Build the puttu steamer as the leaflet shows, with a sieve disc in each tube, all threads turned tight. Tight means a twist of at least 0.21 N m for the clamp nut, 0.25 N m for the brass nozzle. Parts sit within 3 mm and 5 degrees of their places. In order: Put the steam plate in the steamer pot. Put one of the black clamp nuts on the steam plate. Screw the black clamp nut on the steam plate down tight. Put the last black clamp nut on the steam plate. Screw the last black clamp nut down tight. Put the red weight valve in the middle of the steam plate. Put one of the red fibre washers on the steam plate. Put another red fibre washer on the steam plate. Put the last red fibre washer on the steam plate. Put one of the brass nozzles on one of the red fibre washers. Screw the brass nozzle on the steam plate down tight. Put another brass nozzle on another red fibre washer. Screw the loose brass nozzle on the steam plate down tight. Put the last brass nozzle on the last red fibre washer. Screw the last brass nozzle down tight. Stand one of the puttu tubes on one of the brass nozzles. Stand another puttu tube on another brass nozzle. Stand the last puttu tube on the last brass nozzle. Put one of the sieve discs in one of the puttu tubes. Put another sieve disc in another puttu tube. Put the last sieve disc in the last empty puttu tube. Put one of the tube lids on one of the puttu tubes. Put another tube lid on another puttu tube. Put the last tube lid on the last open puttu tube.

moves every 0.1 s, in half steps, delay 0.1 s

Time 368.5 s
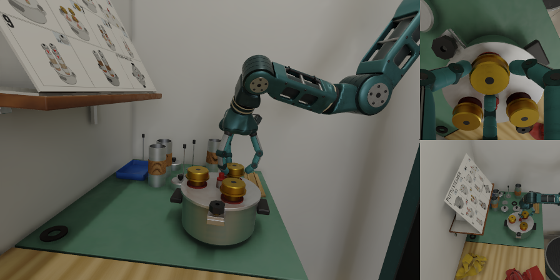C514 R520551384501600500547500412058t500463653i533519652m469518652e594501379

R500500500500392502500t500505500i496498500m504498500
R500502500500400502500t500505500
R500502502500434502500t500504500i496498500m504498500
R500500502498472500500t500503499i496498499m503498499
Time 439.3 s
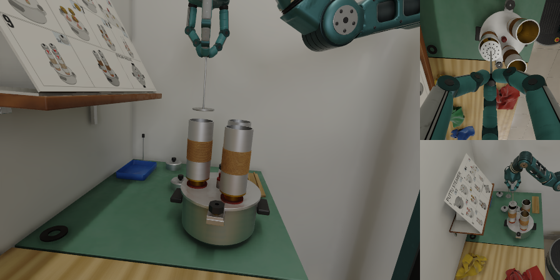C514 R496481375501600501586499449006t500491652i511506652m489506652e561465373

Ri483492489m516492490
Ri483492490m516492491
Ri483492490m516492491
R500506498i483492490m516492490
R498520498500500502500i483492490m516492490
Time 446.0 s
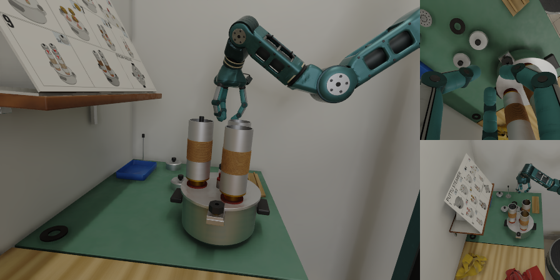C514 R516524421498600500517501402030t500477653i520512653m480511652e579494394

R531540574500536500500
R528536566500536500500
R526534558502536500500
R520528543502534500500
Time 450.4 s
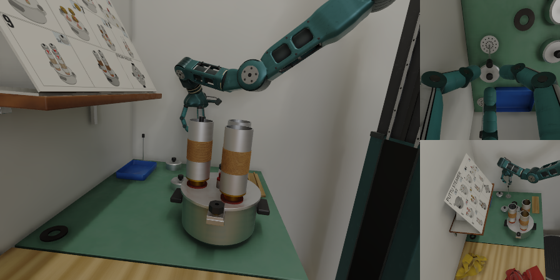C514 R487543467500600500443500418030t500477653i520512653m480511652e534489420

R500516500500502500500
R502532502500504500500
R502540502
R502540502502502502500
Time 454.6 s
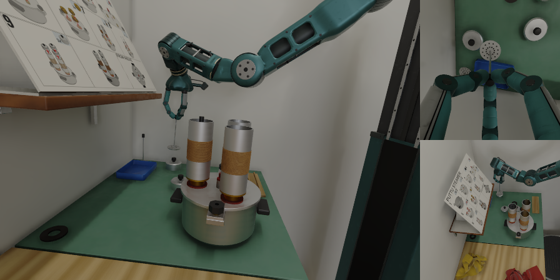C514 R470527451494600507459504409006t500489652i509505652m489506652e527487409

R495494497
hold
hold
hold
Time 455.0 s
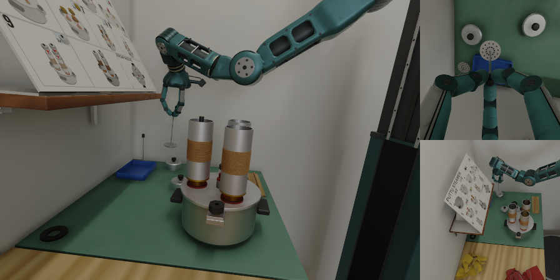C514 R468525450493599508460504408006t500489652i509505652m489506652e526486408

B494500500
B483500500
B470500500
B459500500
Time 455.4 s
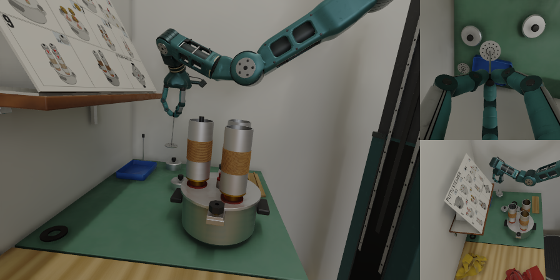C514 R471526449494600508460504408006t500489652i509505652m489506652e532486408

B449500500
B440500500
Rt500508496i488494493m511494494 B435500500
Ri488494493 B432500500
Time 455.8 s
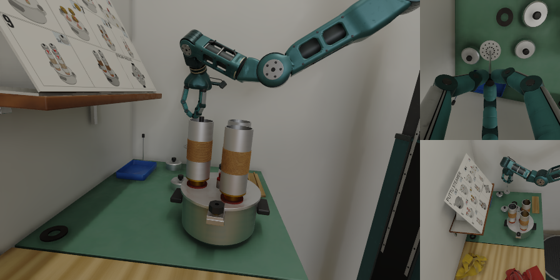C514 R494525448493599508460504408006t500489652i509505652m489506652e555486407

Rt500509496i487494493m512493494 B430500500
Rt500510494i486493491m513492492 B432500500
Rt500512494i484492490m515491491 B436500500
Ri483491489m516491490 B443500500
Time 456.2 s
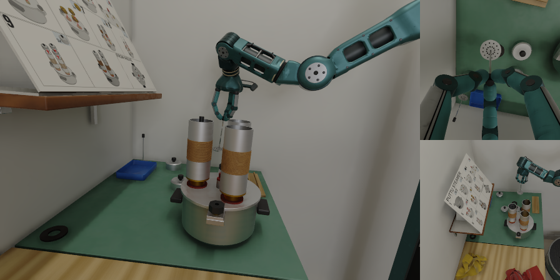C514 R522525447493599508460504408006t500489652i509505652m489507652e583486406

Rt500512494i484491490 B451500500
Rt500510495i486493492m513492492 B461500500
Rt500508496i488494493m511494494 B473500500
Rt500509495i487493492m513493492 B486500500
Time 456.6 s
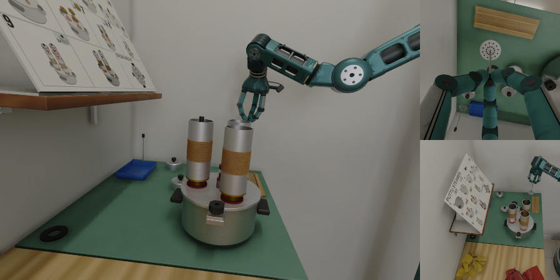C514 R540524446493599508460504408006t500489652i509505652m489507652e597486405

Rt500511495i485492491m514492492
Rt500512493i483491489m516491490
Ri483491490
Ri483492490
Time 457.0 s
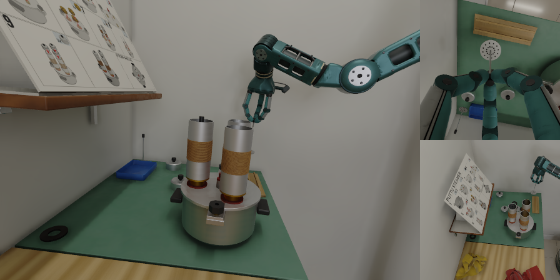C514 R543525446493599508460504408006t500489652i509505652m489506652e600486405

Rt500512494i483492490
hold
hold
hold
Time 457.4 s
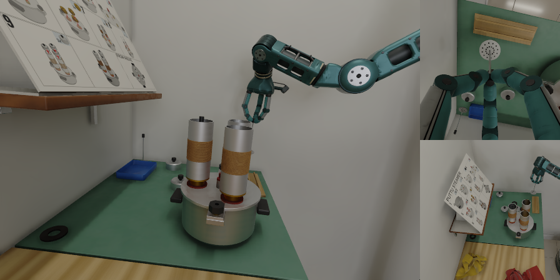C514 R544525446493599508460504408006t500489652i509505652m489506652e600486405

R498498498500498500500
R497478496500492498500
R496452491500484498500
R488422478499472496500
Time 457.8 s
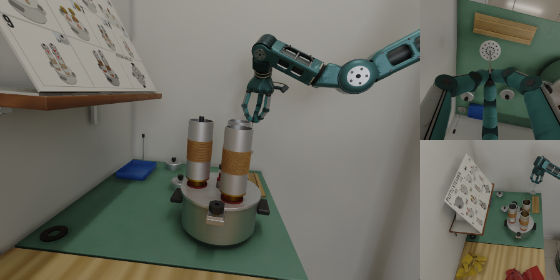C514 R543522446494600507464504407006t500489652i509505652m489506652e600485405

R479408463499464494500
R470406446499462494500
R466412433499464496500
R464420421499466496500
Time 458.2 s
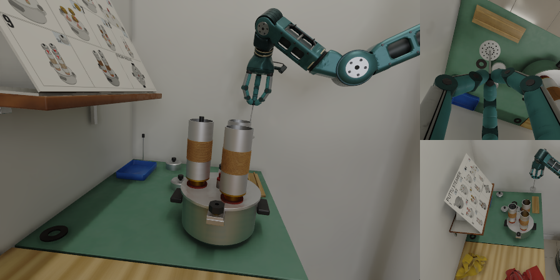C514 R538504437495600505488505401006t500489652i509505652m489506652e594478401

R465428415499468496500
R464438409499468496500
R465446407499470496500
R464452401498472498500
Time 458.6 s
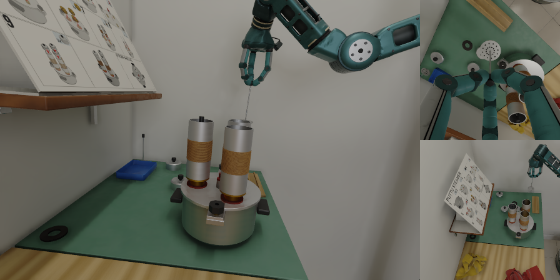C514 R531490419497600504511505401006t500489652i509505652m489506652e588470391

R465458396498472498500
R469464394498472498500i483492490
R471470393500472498500t500508496i488495493m511494494
R473474391498472498500i488495493
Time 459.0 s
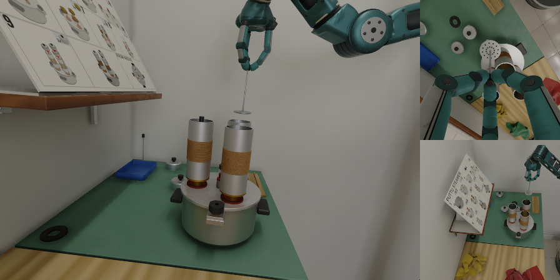C514 R524482398498600503530503405006t500489652i509505652m489506652e584462379

R474478389498472498500i488495493
R476484388498472498500i488494493
R480488388498470498500i488494493
R484494397498468498500i487494493m512493493
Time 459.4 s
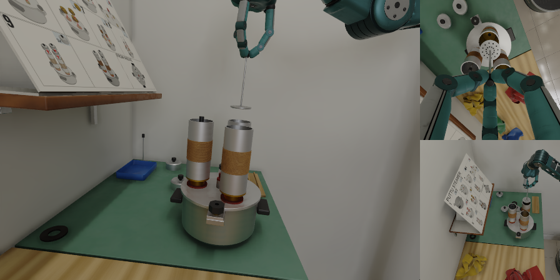C514 R519478375500600502549502413007t500489652i509505652m489507652e584454367

R487500413496468501500t500510495i485493491m514492492
R492516443496476501500t500509496i487494493m512493493
R495524472498484500500t500510495i485493491m514492492
R499522494t500508496i488495493m511494494
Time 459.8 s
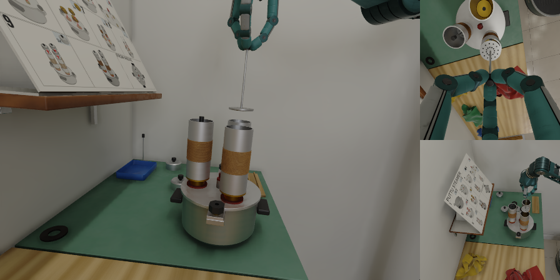C514 R517479359500600500565500424007t500489652i509505652m489506652e585453361

Ri488495493
Ri488495493
Ri488495493
R502500498i488495494
